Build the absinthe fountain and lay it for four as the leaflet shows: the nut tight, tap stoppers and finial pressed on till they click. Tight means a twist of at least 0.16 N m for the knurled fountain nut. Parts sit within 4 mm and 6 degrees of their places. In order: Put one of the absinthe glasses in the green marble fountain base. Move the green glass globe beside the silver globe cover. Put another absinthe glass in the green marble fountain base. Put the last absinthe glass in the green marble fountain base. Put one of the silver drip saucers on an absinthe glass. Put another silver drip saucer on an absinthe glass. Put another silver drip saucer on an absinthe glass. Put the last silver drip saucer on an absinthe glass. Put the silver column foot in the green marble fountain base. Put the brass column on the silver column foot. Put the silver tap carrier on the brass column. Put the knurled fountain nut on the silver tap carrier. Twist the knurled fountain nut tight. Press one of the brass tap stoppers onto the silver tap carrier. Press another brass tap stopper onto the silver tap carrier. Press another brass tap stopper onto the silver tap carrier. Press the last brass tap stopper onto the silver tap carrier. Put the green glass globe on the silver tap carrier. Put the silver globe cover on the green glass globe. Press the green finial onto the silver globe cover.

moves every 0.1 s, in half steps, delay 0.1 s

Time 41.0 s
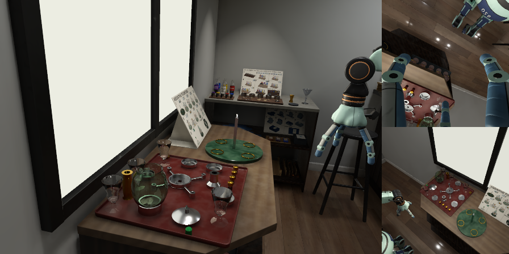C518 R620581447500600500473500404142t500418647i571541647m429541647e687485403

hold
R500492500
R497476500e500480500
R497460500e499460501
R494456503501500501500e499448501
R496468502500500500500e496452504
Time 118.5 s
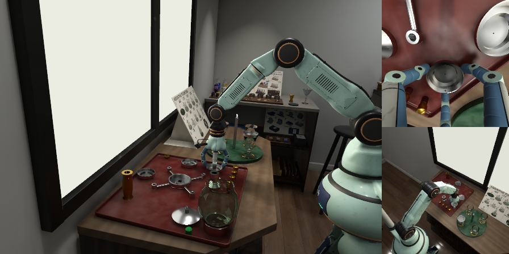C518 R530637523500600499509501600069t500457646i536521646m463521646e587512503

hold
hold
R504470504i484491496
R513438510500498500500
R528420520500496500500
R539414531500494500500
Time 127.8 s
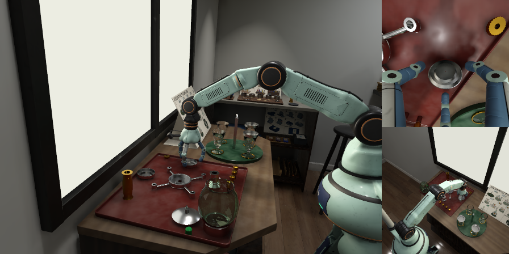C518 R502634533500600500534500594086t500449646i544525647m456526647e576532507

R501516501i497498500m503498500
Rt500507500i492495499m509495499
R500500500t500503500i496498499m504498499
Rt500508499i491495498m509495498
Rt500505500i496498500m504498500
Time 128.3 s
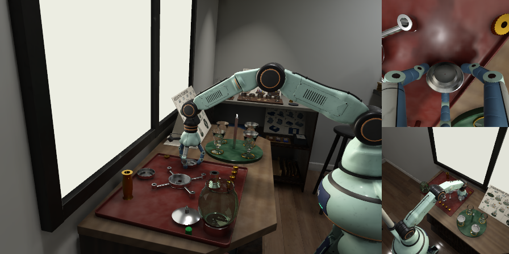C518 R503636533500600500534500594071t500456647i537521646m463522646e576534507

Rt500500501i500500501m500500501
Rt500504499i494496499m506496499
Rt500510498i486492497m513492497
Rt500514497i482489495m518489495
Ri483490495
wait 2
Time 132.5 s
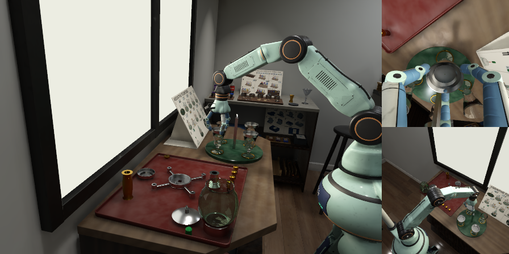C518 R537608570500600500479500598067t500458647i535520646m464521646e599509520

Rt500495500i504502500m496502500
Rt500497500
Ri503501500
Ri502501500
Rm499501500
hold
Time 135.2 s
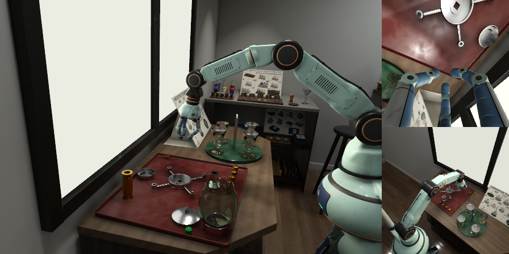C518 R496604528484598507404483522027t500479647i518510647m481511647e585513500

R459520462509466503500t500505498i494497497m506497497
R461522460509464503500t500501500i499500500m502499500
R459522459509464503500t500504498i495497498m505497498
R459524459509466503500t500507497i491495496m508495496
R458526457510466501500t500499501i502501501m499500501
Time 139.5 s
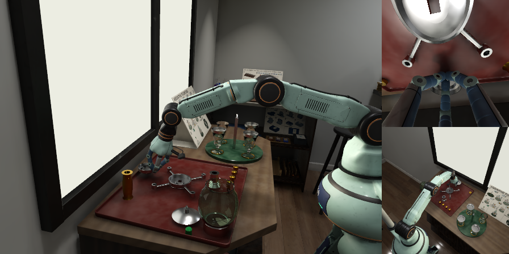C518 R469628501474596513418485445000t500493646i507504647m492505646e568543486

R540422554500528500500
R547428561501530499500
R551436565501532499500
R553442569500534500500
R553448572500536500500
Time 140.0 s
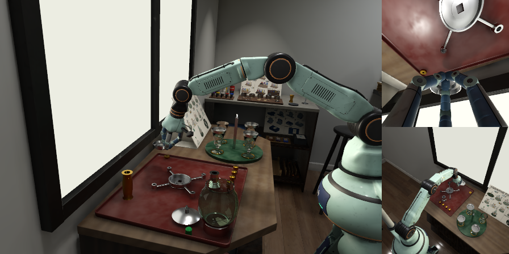C518 R481609517478595520406484470000t500493646i507504647m492505646e576524491

R554454571500536497500
R556460572500536497500
R555464573501536499500
R556468572501536499500
R556472572501536499500
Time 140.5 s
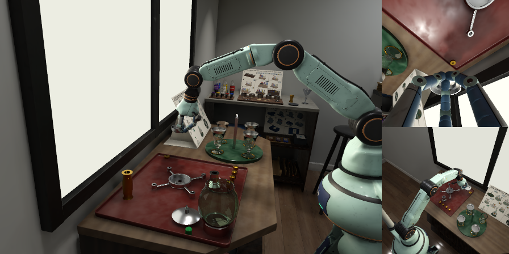C518 R497597537486596526401485503000t500493646i507504647m492505646e584513497

R556476575501536499500
R557480576500536500500
R557482576500536500500
R559486577501536499500
R559490577501536499500
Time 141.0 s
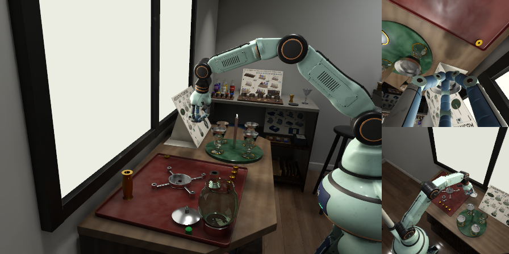C518 R512592558496596529408485536000t500493646i507504647m492505646e591508505

R562494580500536500500
R562500583501534501500
R562506583503534500500
R562514580501532499500
R558520576500530500500
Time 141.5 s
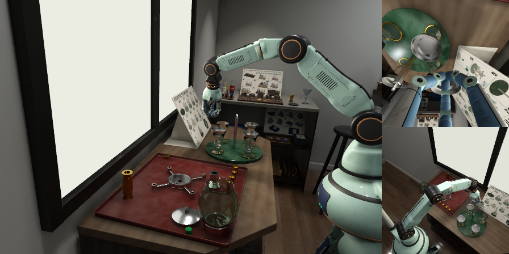C518 R528591578504595530423484562000t500493646i507504647m492505646e596508515

R552526568500526500500
R546532559501520499500
R532536541501514499500
R521536528501508501500
R510524515501504501500
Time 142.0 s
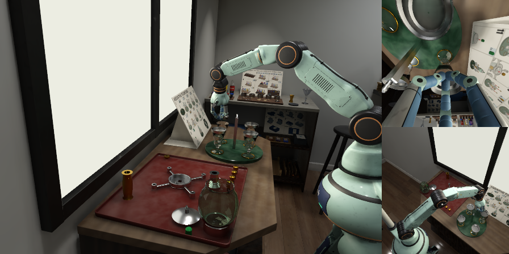C518 R542600596511595528439485577000t500493646i507503646m492505646e598514524

R504512504
hold
hold
hold
hold
R501504499
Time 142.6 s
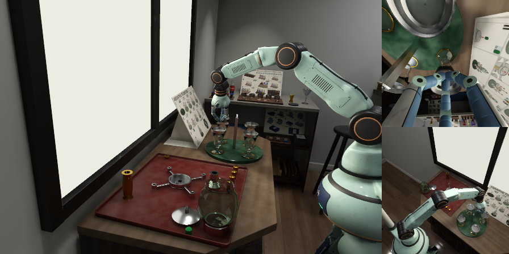C518 R542603597511595528439484578000t500493646i507503646m492505646e598515526

R501510499
R503512500
R503510500
R501508499
R500508500
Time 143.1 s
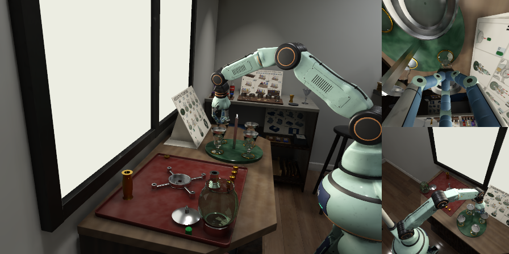C518 R543605597511595528439484578000t500493646i507503646m492505646e598515526

R500510500
R500508500
R500508500
hold
hold
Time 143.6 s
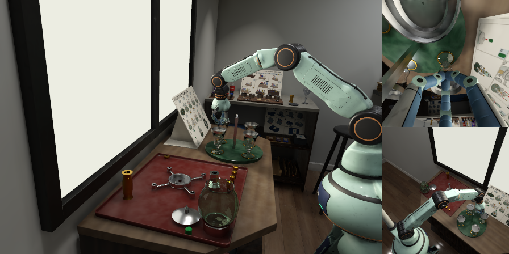C518 R543607597511595528439484578000t500493646i507503646m492505646e597516526

R500500500
hold
hold
Rt500509495m512490492
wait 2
Rt500505497i493497496m507495496
Rt500501500i499500500m501500500
Rt500498500i502501500m498501500
Rt500496500i504502500m496502500
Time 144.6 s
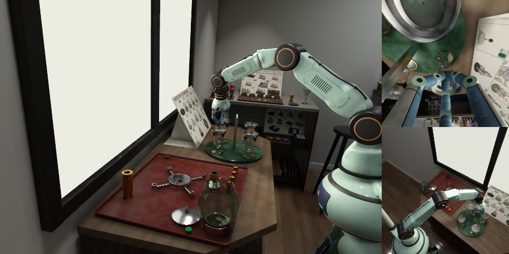C518 R543607597511595528439484578002t500492647i507503647m491506647e597516526

Rt500492500i508505500m493504500
Rt500492500m493504500
Rm496501500
Rm499500500
hold
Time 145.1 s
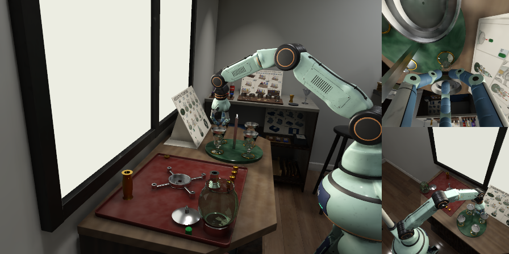C518 R543607597511595528439484578019t500483646i515508647m484509647e597516526

hold
R498474493
R497448480
R493442452497498500500
R491452428494496500500
R487462411492494500500
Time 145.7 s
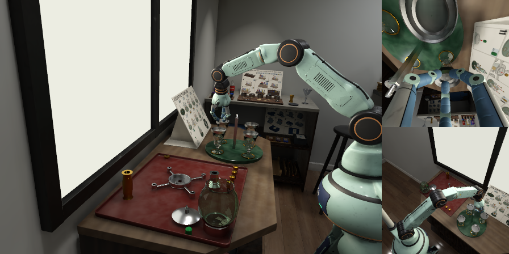C518 R542599592511596527439485578019t500483646i515508647m484509647e599511522

R486474401492492500500
R484486397492492500500
R484494397490492502500t500496500i503502500m497502500
R486502399490492502500
R484506400490492502500t500495500i505503500m495503500
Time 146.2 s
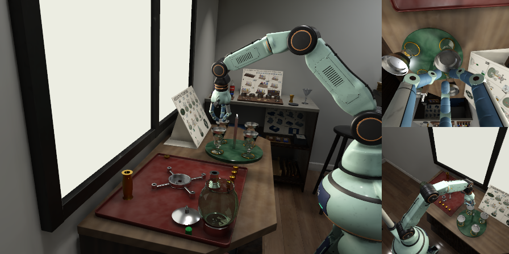C518 R538593565508597521434489574020t500482646i516509647m484509647e602500509

R484510400489492500500t500495500i505503500m496502500
R486512399489492500500t500495500i505503500m495503500
R484516400489492503500t500494500i505503500m495503500
R484520400489492503500t500495500i505503500m495503500
R486522401490492502500t500494500i506504500m494503500
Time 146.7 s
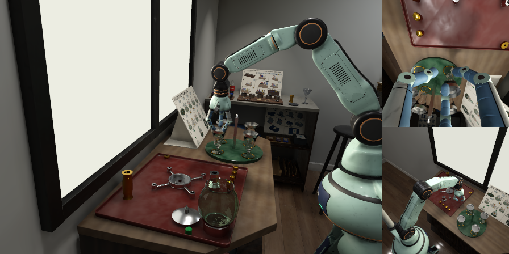C518 R534596537505599513428494569036t500474646i522513647m478513647e603495499

R486524404490492502500t500495500
R487530403489492503500t500496500m496502500
R486536404490492505500i502501500
R486542407492492503500
R487546411492494503500
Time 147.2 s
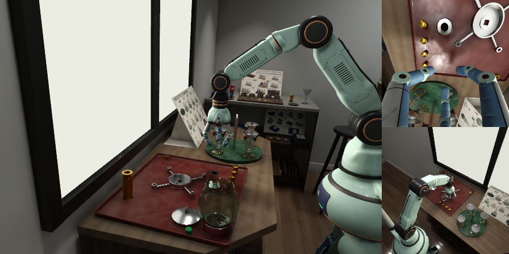C518 R530603510502600506423498564050t500467647i528516647m471516647e601494490

R488548423492494503500
R491550437493496502500
R494546456496496502500
R496540472
R497526486
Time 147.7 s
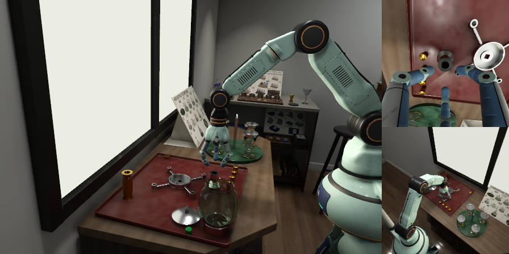C518 R528616491500600500420500560051t500467647i529517647m471517647e595499485

R498514496
R500504500499500501500
hold
R501500501
hold
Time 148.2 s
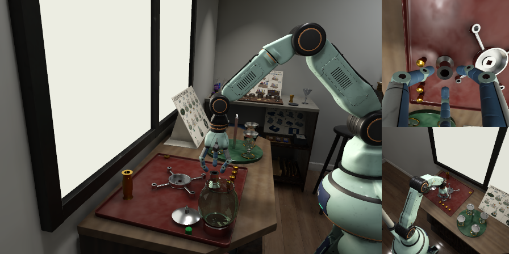C518 R527620489499600499420500560051t500467647i529517647m471517647e593500484

R500502500
R500514500
R501526499t500505500i495497500m505498500
R503532500
R500530500t500505500m504497500
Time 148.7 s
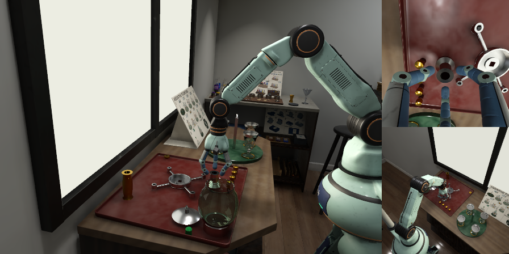C518 R527624489499600499420500560047t500469647i527516647m473516647e592502484

R500516500i496498499m504498499
R500504500t500507498i491495497m509495497
Rt500501500i499500500m501500500
Rt500504501i497498501m499500501
Ri502501501
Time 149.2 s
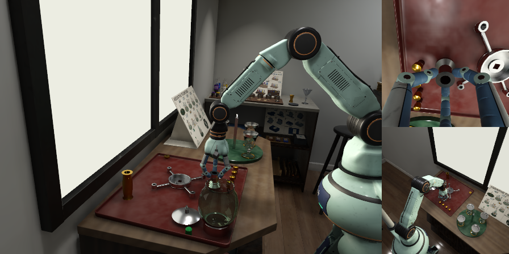C518 R527627489499600499420500560034t500475646i521512646m478513646e590503484

Rt500504500
Rt500501500i499499500m501499500
Rt500506497i492495497m507496497
Rt500510495i486492494m513492494
Rt500511495i485492493m514492494
R500500500
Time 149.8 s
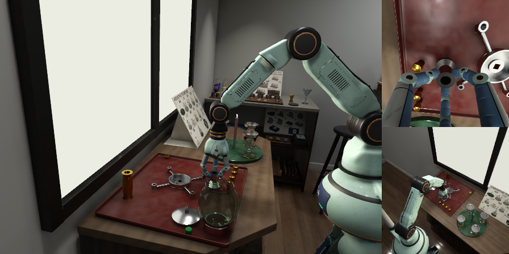C518 R527627489499600499420500560029t500479646i519511646m479512646e590503484

hold
Rt500510496
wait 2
R502470504500502500500
R503440511
R509420525500506500500i485491493m514493494
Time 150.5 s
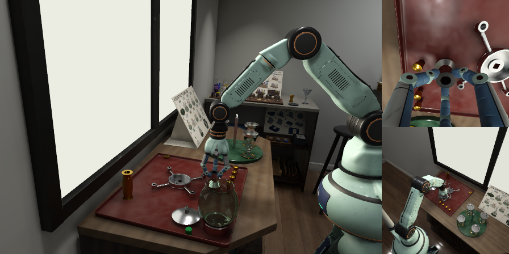C518 R527625490499600500420500560029t500479646i519511646m479512646e591502485

R514412541499510499500t500511495i485491492m515492493
R519410553499512499500
R522414562501512499500
R525418567501514499500
R525424570501514499500
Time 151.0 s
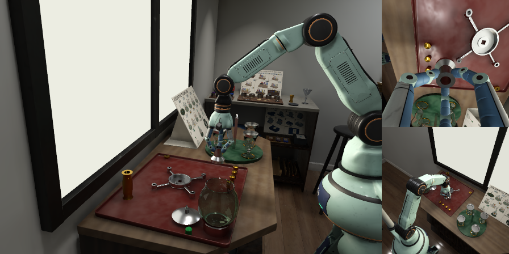C518 R532602501499600499425500567028t500479646i519511646m479512646e604492488

R526430577500514500500
R528434581500514500500
R529438585501516499500
R529444585501516499500
R530448588501516499500
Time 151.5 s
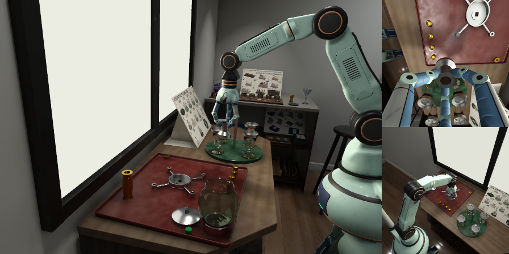C518 R539583522499600499435500576028t500479646i519511646m479512646e614486493

R531452592501516499500
R533460594501514499500
R533466594500514500500
R534470598500514500500
R536478599501514499500
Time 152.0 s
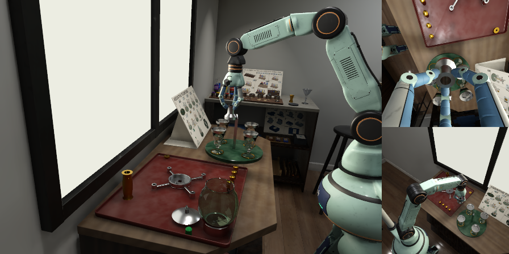C518 R548571548499600499447500585028t500479646i519510646m479512646e618486501

R536488599501514499500
R534496595501512499500
R532506588501510499500
R528514578501508501500
R520522560501506501500
